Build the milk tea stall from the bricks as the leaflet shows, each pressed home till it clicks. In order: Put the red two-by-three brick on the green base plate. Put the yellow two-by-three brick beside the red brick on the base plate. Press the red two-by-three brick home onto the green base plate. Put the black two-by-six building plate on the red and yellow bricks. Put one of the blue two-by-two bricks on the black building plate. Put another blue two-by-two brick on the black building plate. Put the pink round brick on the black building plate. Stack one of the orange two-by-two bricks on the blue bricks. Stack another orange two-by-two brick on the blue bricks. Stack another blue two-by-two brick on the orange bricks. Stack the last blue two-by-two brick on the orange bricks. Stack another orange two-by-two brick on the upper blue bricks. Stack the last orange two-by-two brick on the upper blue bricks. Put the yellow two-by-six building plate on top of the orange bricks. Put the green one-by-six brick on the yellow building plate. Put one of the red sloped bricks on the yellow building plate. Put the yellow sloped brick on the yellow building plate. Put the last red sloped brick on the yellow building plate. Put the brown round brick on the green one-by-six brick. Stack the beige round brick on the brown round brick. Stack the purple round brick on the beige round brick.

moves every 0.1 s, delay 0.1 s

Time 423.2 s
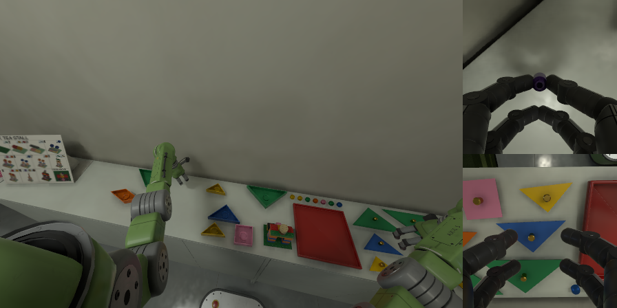C544 R666655293500600501402500518043t519470647i518529646m482529646r482471646e600606256 L432682385511599509563500423009t519512646i518487646m482494645r482504645e442608305

L530497479500505500500
L539495474500507500500
L547492469500509500500
L551489466499510500500
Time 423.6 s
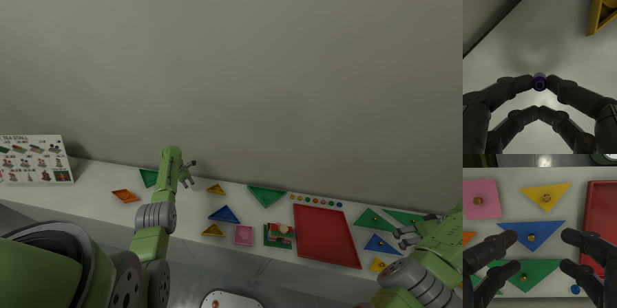C544 R666655293500600501402500518043t519470647i518529646m482529646r482471646e600606255 L443680378511599508558501418009t519512646i518487646m482494645r482504645e448612296

L553486465499511499500e519505470
L553484466499511499500e517503472
L552483466499510499500e515501474
L551483466499510499500
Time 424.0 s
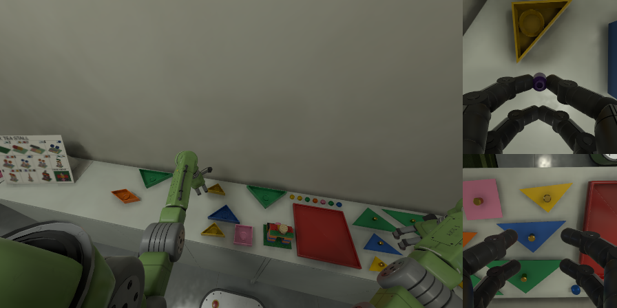C544 R666656293500600501402500518043t519470647i518529646m482529646r482471646e599606256 L465675364512599507545501411009t519512646i518487646m482494645r482504645e455615282

L552483466499511499500
L552482466499511499500
L552482466499510499500
L552482466499510499500e510498489
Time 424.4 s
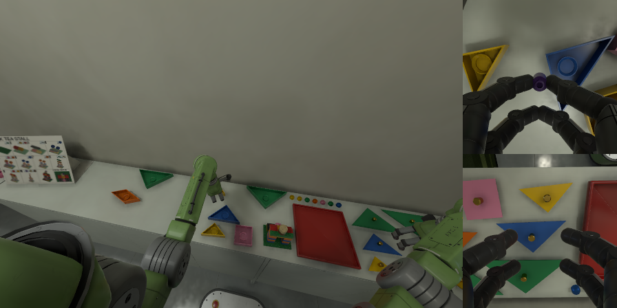C544 R666657293500600501402500518043t519470647i518529646m482529646r482471646e599607256 L487669349512599505531501405009t519512646i518487646m482494645r482504645e460614271

Re501501501 L552483466498511500500e511504493
L552483466498511499500e512502496
L552482466499510499500e513495497
Re500498500 L552482465499510499500e516497499
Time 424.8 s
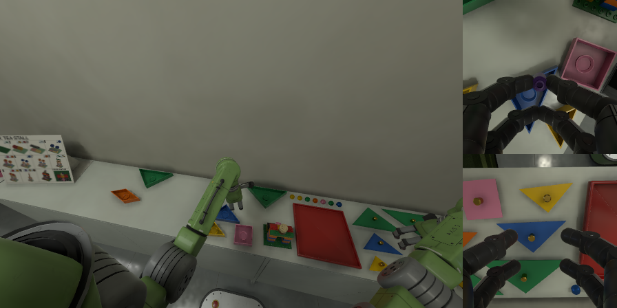C544 R666655293500600501402500518043t519470647i518529646m482529646r482471646e599606256 L509660335513599503516501401009t519512646i518487646m482494645r482504645e465613267

L552485465499511499500e518497502
L552488466499511499500e521496502
L549492469499509499500e521495502
L542496472499508499500
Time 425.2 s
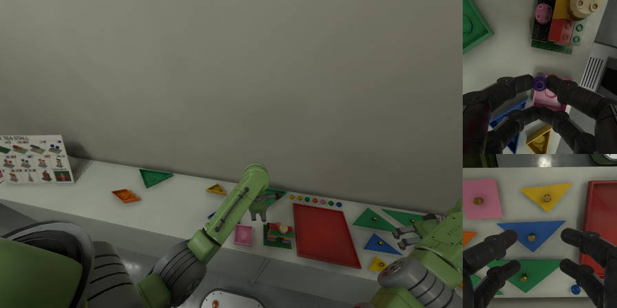C544 R666656293500600501402500518043t519470647i518529646m482529646r482471646e599605256 L531654321513599501501501400009t519512646i518487646m482494645r482504645e471611266

L533498477499507499500
L525499482500505499500
L516500488500503499500
L509501492
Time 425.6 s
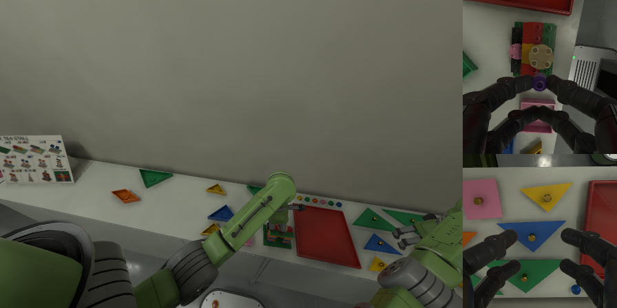C544 R666656293500600501402500518043t519470647i518529646m482529646r482471646e599605256 L546653311513599499491500400009t519512646i518487646m482494645r482504645e478610266

L504500496
hold
L499499499
L499499499
L499500499
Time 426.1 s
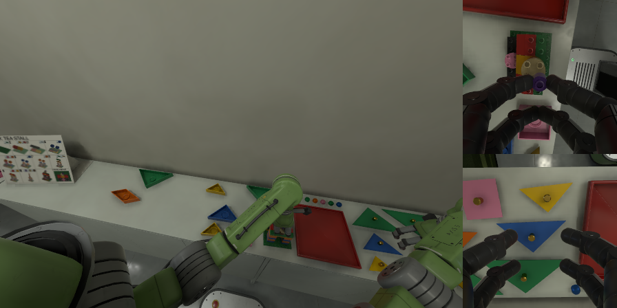C544 R666656293500600501402500518043t519470647i518529646m482529646r482471646e599605256 L549653309514599498490500401009t519512646i518487646m482494645r482504645e479610266

L498503500
L497506500
L497508500
L498508500
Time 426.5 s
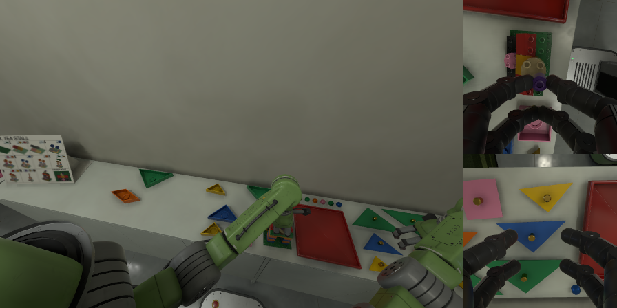C544 R666656293500600501402500518043t519470647i518529646m482529646r482471646e599605256 L549655309514599498490500401009t519512646i518487646m482494645r482504645e479610266

L498506499
L498504499
L499502500
L499500501
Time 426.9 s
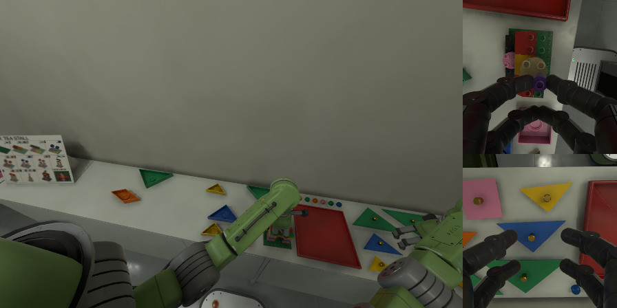C544 R666656293500600501402500518043t519470647i518529646m482529646r482471646e599605256 L549658309514599498490500401009t519512646i518487646m482494645r482504645e479612266

L498500500
L497500498
L498500496
L499500496
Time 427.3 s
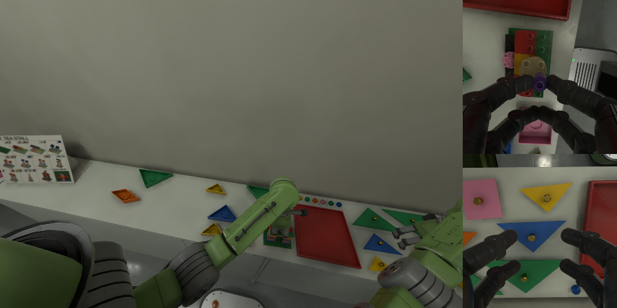C544 R666656293500600501402500518043t519470647i518529646m482529646r482471646e599605256 L549658310514599498490500400009t519512645i518487646m482494645r482504645e478612266

L501500498
L502500500
L500500500
L497501500
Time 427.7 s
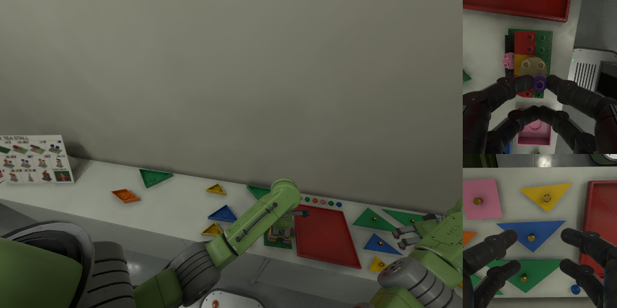C544 R666656293500600501402500518043t519470647i518529646m482529646r482471646e599605256 L550658309514599498490500401009t519512645i518487646m482494645r482504645e479612266

L497502500
L497503500
L498505500
L498505500
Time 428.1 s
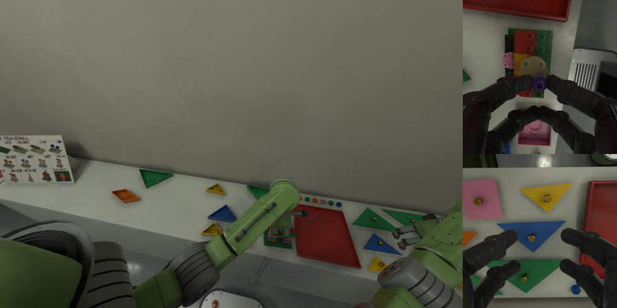C544 R666656293500600501402500518043t519470647i518529646m482529646r482471646e599605256 L549659310514599498490500401009t519512645i518487646m482494645r482504645e478612266

hold
hold
L498501499t500487494i500520491m500519490r500481489
L498499499t499500500i500501500m500501500r500499500
L498499500t500501500i500499500m500499500r500501500
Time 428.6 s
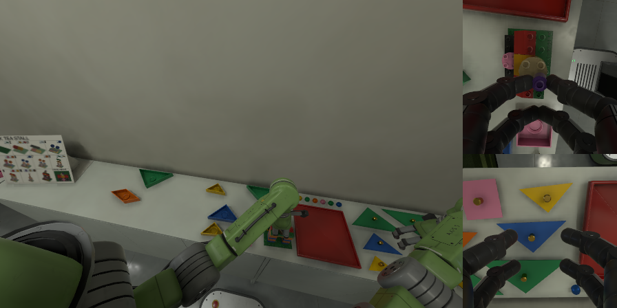C544 R666656294500600501402500518043t519470647i518529646m482529646r482471646e599605256 L549659309514599498490500401010t519512646i518487646m482494645r482504645e478612266

Lt500501500i500499500m500499500r500501500
Lt500501499i500498499m500499499r500501499
L498499499t500502499m500498499r500502499
L498496499t500509500i500491500m500488500r500513500
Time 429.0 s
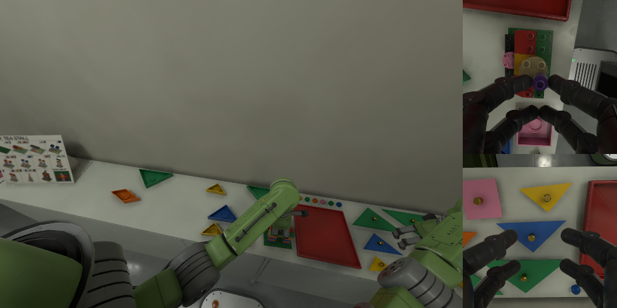C544 R666656293500600501402500518043t519470647i518529646m482529646r482471646e599605256 L549659309514599498490500401015t519515646i518484646m482492646r482507646e479612266

L499492499t500515501i500486501m500482501r500520501
L499487499t500519501i500482501m500478501r500524501
L496484499500500501500t500519501i500481501m500478501r500523501
L479486499500500502500t500516500i500482500m500481500r500520500
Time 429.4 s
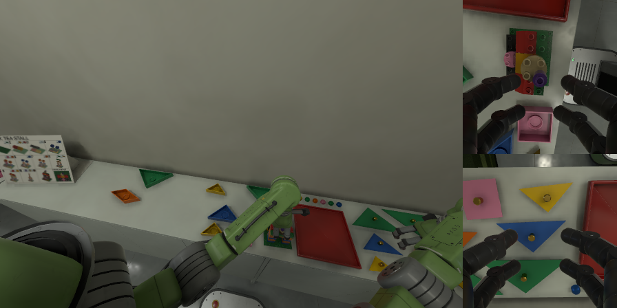C544 R666656293500600501402500518043t519470647i518529646m482529646r482471646e599605256 L549655309514599499490500401046t519532646i518470646m482473646r482527647e479611266

L460491500501500504500t500509500i500489500m500487500
L447494500501500505500i500495500
L441495501500500506500
Re502504501 L444495501500500506500
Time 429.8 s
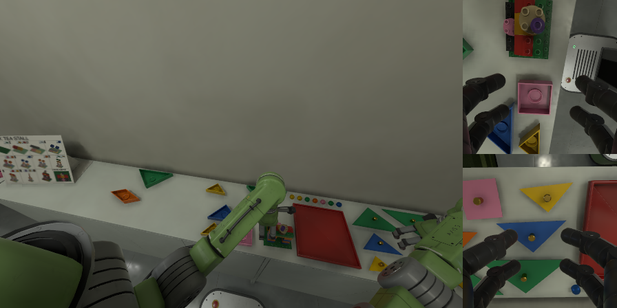C544 R666656293500600501402499518043t519470647i518529646m482529646r482471646e599605256 L532651310509600500490501401071t519543647i518457647m482458646r482542646e471609262

L451496501500500506500
L462497500500500505500
L471498500500500504500
L480498500500500503500
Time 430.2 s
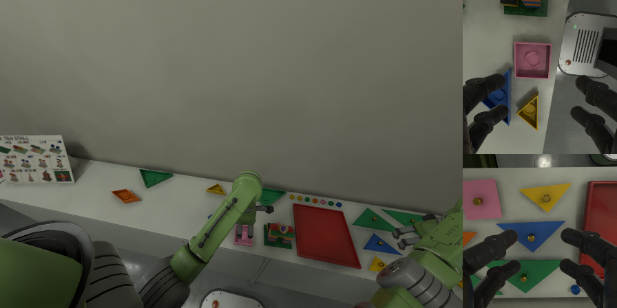C544 R666656293500600501402500518043t519470647i518529646m482529646r482471646e600607256 L513650311502600500490500401071t519543647i518457647m482458646r482543646e462610257

L486499500
L492499499
L496500499500500501500
hold
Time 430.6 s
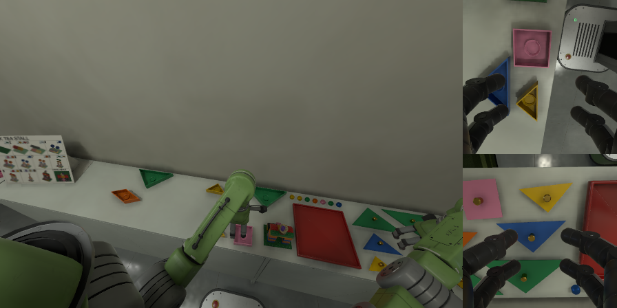C544 R666656293500600501402500518043t519470647i518529646m482529646r482471646e599607256 L509650311500600500490500401071t519543647i518457647m482458646r482543646e460611255

hold
hold
L499499499
hold
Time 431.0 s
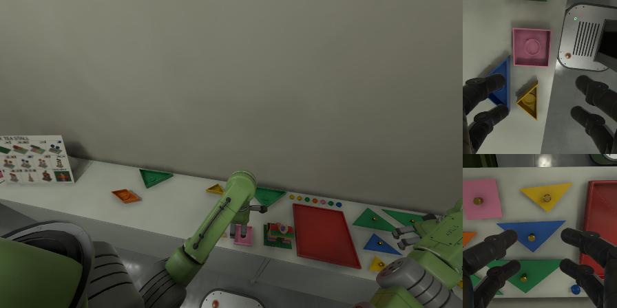C544 R666656293500600501402500518043t519470647i518529646m482529646r482471646e599607256 L509650311500600500490500401071t519543647i518457647m482458646r482543646e460611255

hold
hold
hold
hold
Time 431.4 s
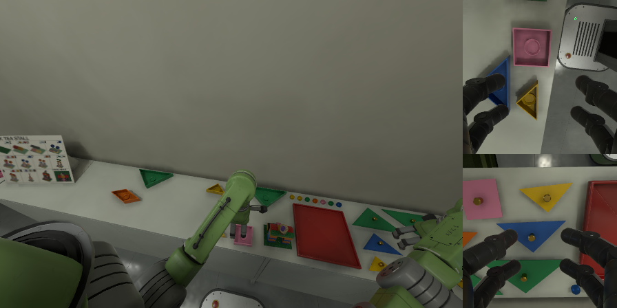C544 R666656293500600501402500518043t519470647i518529646m482529646r482471646e599607256 L509650311500600500490500401071t519543647i518457647m482458646r482543646e460610255

hold
hold
hold
hold
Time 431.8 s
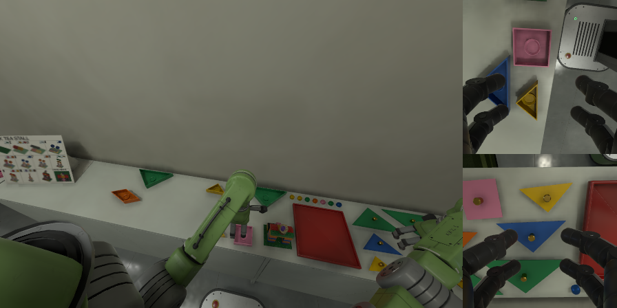C544 R666656293500600501402500518043t519470647i518529646m482529646r482471646e599607256 L509650311500600500490500401071t519543647i518457647m482458646r482543646e460610255

done
